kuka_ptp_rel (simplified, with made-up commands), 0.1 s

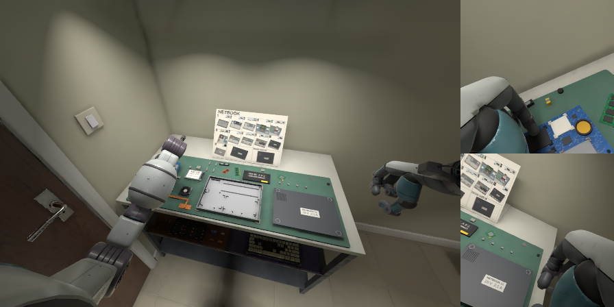R joints 27 73 -9 138 63 -86 55, 482 -324 319, -10 11 -99, 99 -7 -11, 12, tips 24 35 133, 26 81 135, 8 54 93. L joints 30 25 -6 95 -12 -108 92, 658 491 58, 14 0 -99, 10 -99 1, 28, tips 22 -26 153, 22 -92 155, 9 -56 79. Torso joints 553. Base. Head 13 41. Camera 132 19 722, 74 17 -66, 22 -98 0

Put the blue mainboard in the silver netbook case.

R: PTP_REL {A1 0.11, A2 -0.04, A3 -0.05, A4 0.01, A5 -0.01, A6 -0.07, A7 0.01}
L: PTP_REL {A1 -0.62, A2 0.60, A3 -1.45, A4 2.63, A5 1.45, A6 0.64, A7 -2.25}
L: GRIP(12.8)
